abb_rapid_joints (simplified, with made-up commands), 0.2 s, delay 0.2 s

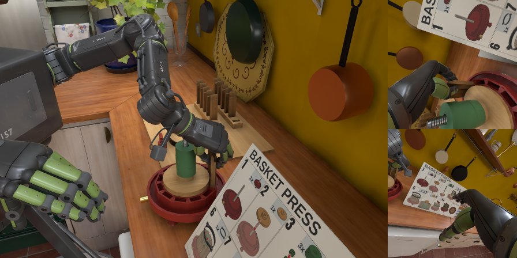R joints 118 76 -88 117 -94 61 -153, 478 -280 1223, 31 11 -94, 89 32 33, 96, tips 15 -12 123, 21 106 124, 4 106 125, -13 107 122, -28 104 102. L joints 111 10 -116 82 69 -83 74, 590 93 1059, 0 40 -91, -99 -13 -6, 8, tips 15 -35 124, 23 -58 125, 7 -58 125, -10 -43 56, -22 -42 51. Torso joints 453. Base. Camera 730 -478 1502, -28 81 -51, 95 32 -1
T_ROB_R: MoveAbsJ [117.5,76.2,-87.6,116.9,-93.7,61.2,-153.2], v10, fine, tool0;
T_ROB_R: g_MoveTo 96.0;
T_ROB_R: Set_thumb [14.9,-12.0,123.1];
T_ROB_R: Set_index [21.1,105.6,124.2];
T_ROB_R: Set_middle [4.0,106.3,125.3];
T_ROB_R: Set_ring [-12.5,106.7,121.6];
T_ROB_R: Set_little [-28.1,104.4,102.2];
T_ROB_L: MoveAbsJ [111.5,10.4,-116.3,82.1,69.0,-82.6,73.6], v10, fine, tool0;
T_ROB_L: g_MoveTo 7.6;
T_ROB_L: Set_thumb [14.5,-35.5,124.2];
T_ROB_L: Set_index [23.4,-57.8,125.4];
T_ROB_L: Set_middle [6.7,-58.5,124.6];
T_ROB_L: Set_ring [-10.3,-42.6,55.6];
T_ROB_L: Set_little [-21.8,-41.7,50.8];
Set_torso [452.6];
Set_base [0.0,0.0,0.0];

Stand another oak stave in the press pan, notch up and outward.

T_ROB_L: MoveAbsJ [111.4,10.4,-116.3,82.1,69.0,-82.6,73.7], v10, fine, tool0;
T_ROB_L: g_MoveTo 21.6;
T_ROB_L: Set_thumb [14.3,-27.8,124.3];
T_ROB_L: Set_index [23.4,-65.4,125.4];
T_ROB_L: Set_middle [6.8,-66.0,124.7];
T_ROB_L: Set_ring [-10.3,-42.6,58.6];
T_ROB_L: Set_little [-21.8,-40.7,54.8];
Set_base [0.0,0.1,0.0];
